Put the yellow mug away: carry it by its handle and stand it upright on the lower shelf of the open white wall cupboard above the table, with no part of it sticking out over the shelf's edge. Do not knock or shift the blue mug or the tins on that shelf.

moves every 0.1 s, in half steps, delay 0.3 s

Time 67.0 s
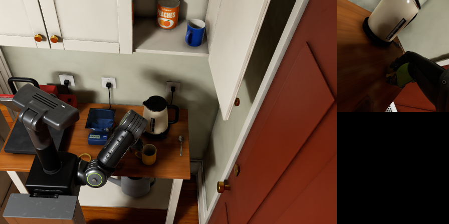C549 R480843482504600493586500550028t514527613i525571614m507572614r488546564l474544558e480732437

Ri500499500e407486518
Ri500501500e407494516
Re408502512
R498494500e412504505
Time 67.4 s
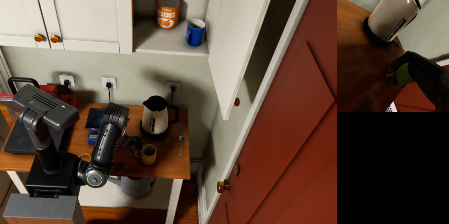C549 R480843483504600493587500550028t514527613i525571614m507572614r488546564l474544558e463726441

R493474504502500499500i500499500e442492484
R491452512506502500500e476476465
R495452519518504500500i500499500
R505466520529508501500i500501500
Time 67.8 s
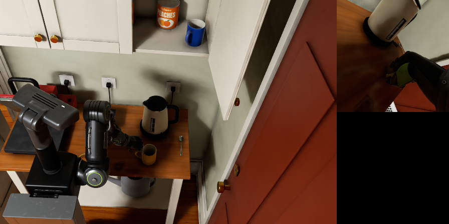C549 R480842483504600493586500550028t514527613i525572614m507572614r488546564l474544558e442725442

R510484519535508500500
R511488523539510499500e534500504
R510492525541510500500e555502510
R512492528543510502500i500501500e563506513
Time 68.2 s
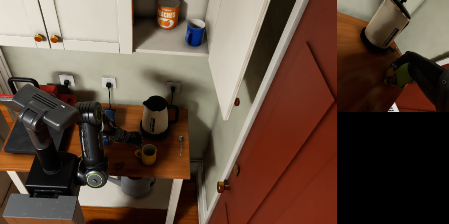C549 R479835486504600504588495548028t514527613i525571614m507572614r488546564l474544558e440723438

R510492525543508502500
R511492523543508502500
R509492523543510500500i500501500
R510492525543510500500
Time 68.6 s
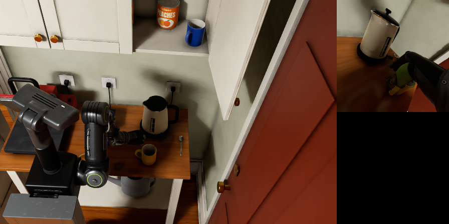C549 R482833492504595530591484539027t514527613i525570614m507572614r488546564l474544558e448723440

R510492525541510500500
R507492520541510502500i500501500
R497492503541510502500
R483494484541512500500
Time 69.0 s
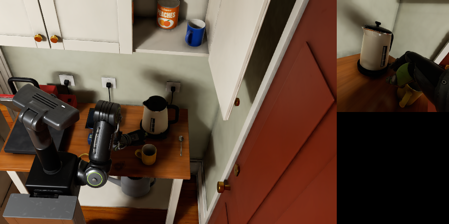C549 R484831498505583556593476527027t514527613i524569614m507572614r488546564l474544558e457728445

R472494464541512500500i500501500
R465496456541512502500
R464496452541512502500
R464496452541514502500i500501500e492566541
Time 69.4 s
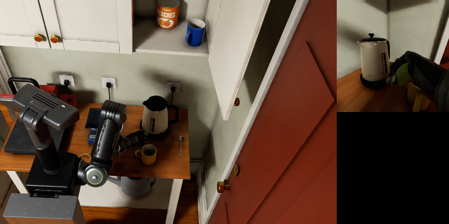C549 R484829499509564576595472513026t514527613i524568613m507572614r488546564l474544558e461735451

R464496452539514499500e471568540
R465500450539514501500e454568538
R476520438535510509500i500501500e440574535
R490542425531506518500e433582531
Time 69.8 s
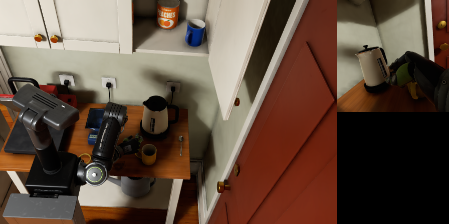C549 R478828491515541590596472496025t514527613i524566613m507572614r488546564l474544558e461746459

R507556421521502524500i500501500e435584521
R516560426514500526500i500501500e437580511
R517554438509498523500e450570504
R514544452506498518500i500501500
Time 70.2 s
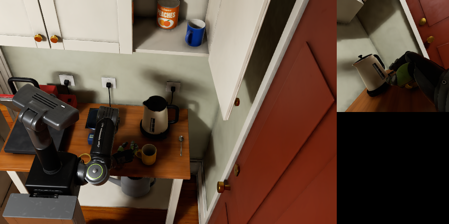C549 R474831479520520596597481484024t514527613i524564613m507572614r488546564l474544558e450761466

R507526471503500511500e484536498
Ri500501500e490510500
Ri500501500
hold
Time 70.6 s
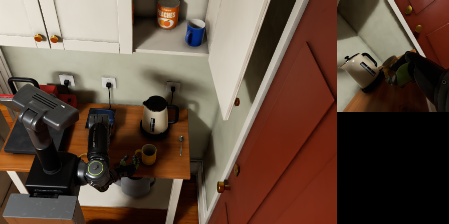C549 R478842466515515598599498485023t514527613i524561612m507572614r488546564l474544558e440777467

Ri500501500
R501502504500502500500t502501500i502514502
R501506511
R500510516502504500500
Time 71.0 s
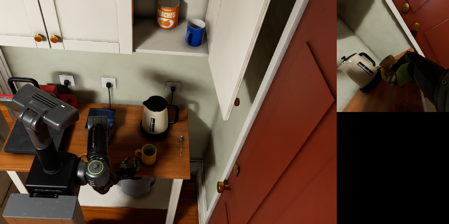C549 R478843465516515598599499484021t514527613i523558612m507572614r488546564l474544558e439777467

R500510518504504499500
R501510519504506499500
R502510517
R500512516502504500500
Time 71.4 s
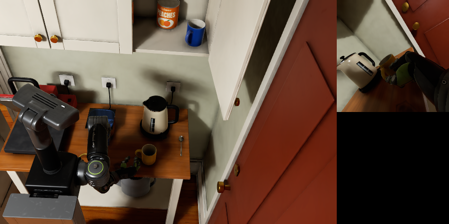C549 R478844468518514597598500482026t516528613i525568613m507572614r488546564l474544558e440777467

R500512516502504500500
R501508515502504500500
hold
hold
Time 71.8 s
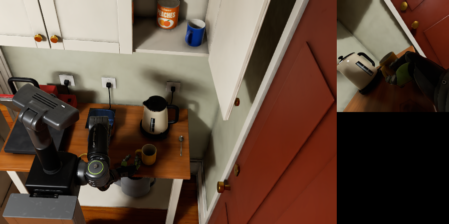C549 R479846471520512597598500480026t516528613i525568614m507572614r488546564l474544558e440778467

hold
R501500511
R504502524
R507502531
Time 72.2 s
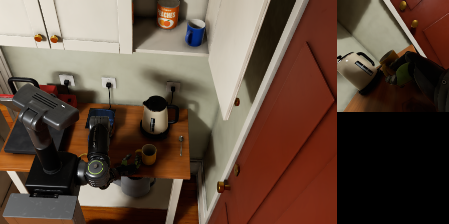C549 R479848473522512597598500478026t516528613i525568614m507572614r488546564l474544558e441778467

R507502529
R504500517
R500500506
Rm500500501
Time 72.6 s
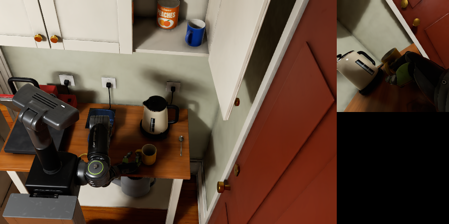C549 R480848477522512597598500478026t516528613i525568614m507572614r488546564l474544558e441777467

hold
Rm500501501
Rt501506502i500496500m499498500
Rt501507501m499497499
Rt502510499
Rt503516497i500496500m500499500
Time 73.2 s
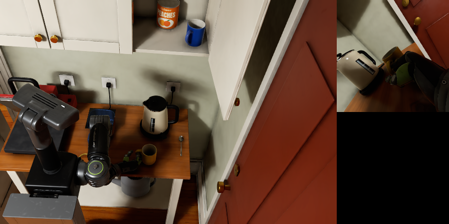C549 R481848479522512597598500478025t516528614i525568614m507571615r488546564l474544558e441776467

R498498500t503515496i500495499m500501500
Rt502513496
Rt503518494i499494499
Rt504519493
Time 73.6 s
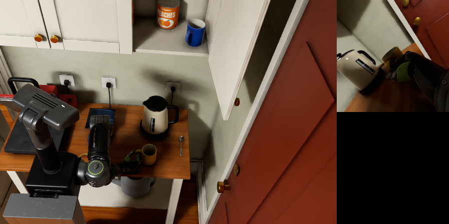C549 R481849479522512597598500478012t518539614i525565613m506569614r488546564l474544558e441776467

Rt504521491i499493499
Rt505522490i499490498
hold
Rt504522490m501500501
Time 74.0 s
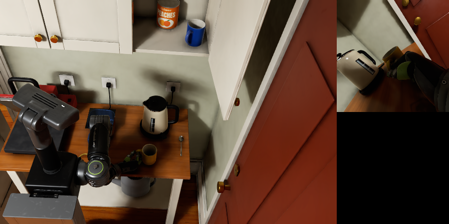C549 R481849479522512597598501478008t519544613i525566613m506570614r488546564l474544558e441776467

hold
R498496500500500498500
R498488500501500496500
R498476500503500495500
R499466498506500491500
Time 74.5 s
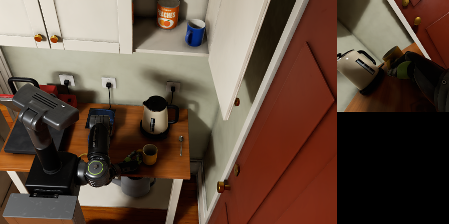C549 R481848479522512597598500478007t519546613i525568613m507571615r488546564l474544558e441776467

R497458497507500489500
R497454497506500491500e488476497
R496458499504500493500t499506497
R498472500t498504497
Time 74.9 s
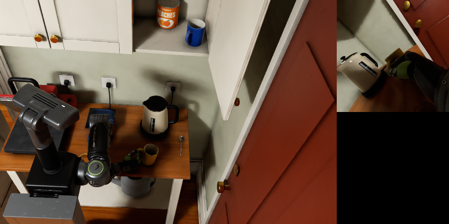C549 R481843479522508597597497478007t521546613i524569614m507570615r488546564l474544558e441773467

hold
Rt500513494m499501499
Rt501519492m499503499
Rt501518492m499505499
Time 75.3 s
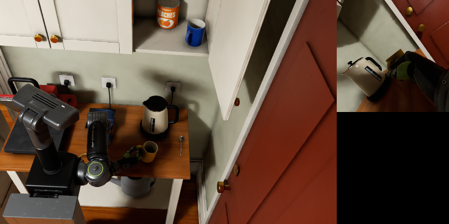C549 R481837479522506597597495478009t521542613i524566613m507569615r488546564l474544558e440769466

R496484499
R493464496500502498500
R481444493500508498500
R462434486500518498500
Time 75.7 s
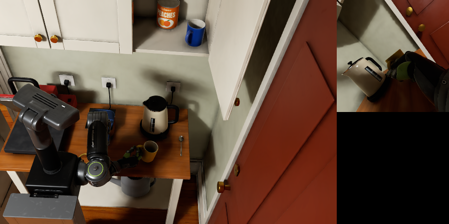C549 R481837479522505597597495478008t521544612i524568613m506570613r488546564l474544558e440768466

R443432482501528496500e477428476
R430434476501536496500e476432473
R424434475501540496500e474438471
R425432477501542496500e486444472
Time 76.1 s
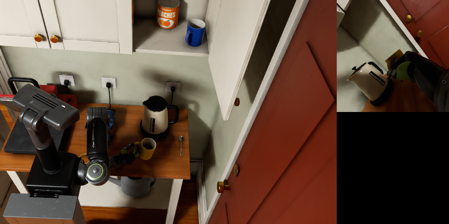C549 R475825477533505594594495467008t521545612i524568613m506571613r488546564l474544558e439755463

R449426489501540496500e515448475
R491420510501536496500
R535418531500530498500
R567424545500520498500
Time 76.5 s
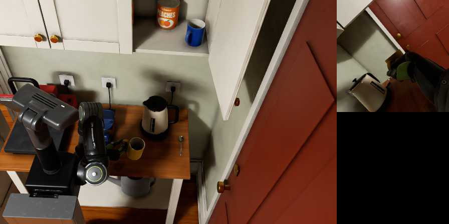C549 R462812472558505582582493443008t521545612i524568613m506571613r488546564l474544558e437744458

R583432549500512498500
R586434550500510498500
R586434550500510498500
R586432552500510498500
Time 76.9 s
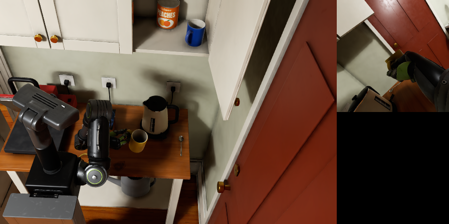C549 R471799478569505572572493431008t521545612i524568613m506571613r488546564l474544558e447734452

R586434552500510498500
R585434554500510498500
R587434555499512498500
R586432552499510498500
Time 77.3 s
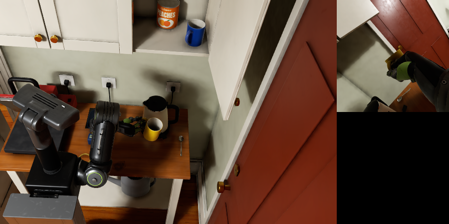C549 R491784490575505566566494425008t521545612i524568613m506571613r488546564l474544558e458725441

R582428551499508498500
R576420550501506496500
R551408537499496496500
R510394519497482495500
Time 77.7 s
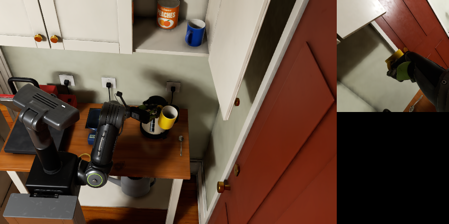C549 R507773500579505560561493421008t521545612i524568613m506571613r488546564l474544558e462724439

R479402501497476495500
R471430491499482496500
R477458492499488496500
R482472498499490498500
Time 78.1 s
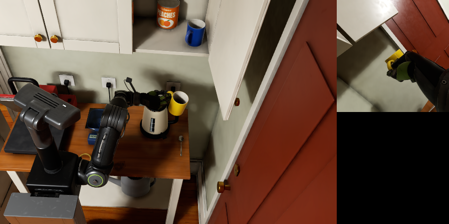C549 R515756507576505564565492424009t521545612i524568613m506571613r488546564l474544558e464722433

R483480502497490497500e527498476
R479480501495490497500e594528478
R481472495499492498500e637558478
R486468490502492499500e626568484
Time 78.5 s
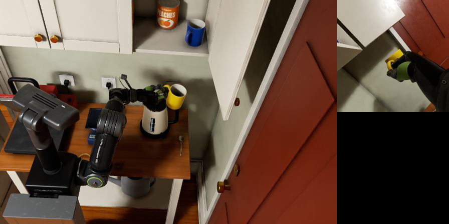C549 R510747506570505571572490431009t521545612i524568613m506571613r488546564l474544558e465717423

R482460489502488499500e601570484
R462436486499478496500e594582480
R449408481498468493500e584588476
R453390474500462492500e570584474
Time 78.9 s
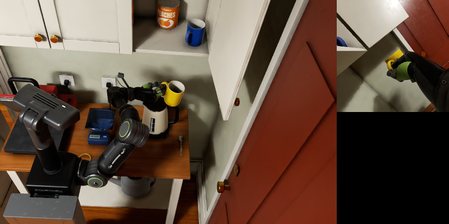C549 R507743505566505575575490435009t521545612i524568613m506571613r488546564l474544558e484726421

R466388471500460492500e551572476
R478390472498458491500e539564477
R488394474499458489500e528554480
R490396473500458490500e520544484
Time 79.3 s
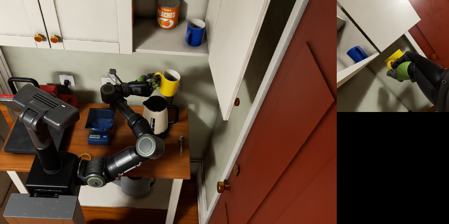C549 R499726502548505588587487453009t521545612i524568613m506571613r488546564l474544558e500742417

R490396473500458490500e513530491
R492400475499460489500e507518498
R492406475498464491500e503508503
R493416480500468492500e500502506
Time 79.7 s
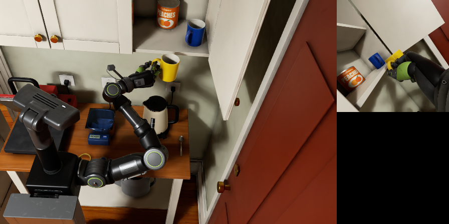C549 R496705497521504598596483480009t521545612i524568613m506571613r488546564l474544558e506752413

R492426482501470494500e498496508
R491440485501476494500e496494507
R493454488501482494500e496494507
R493474494501490496500
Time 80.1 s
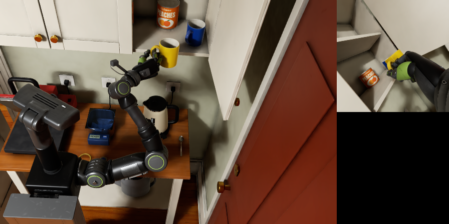C549 R495687492497505600597478504009t521545612i524568613m506571613r488546564l474544558e507753414

hold
hold
hold
R497504520
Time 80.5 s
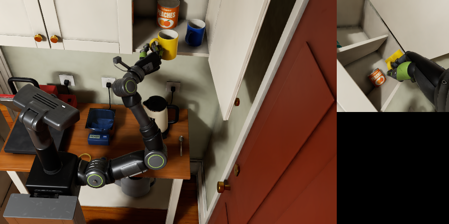C549 R494680491486505599596476515009t521545612i524568613m506571613r488546564l474544558e506752415

R500510541e498502516
R501516564e498506524
R503518573500502498500e496502524
R500518576
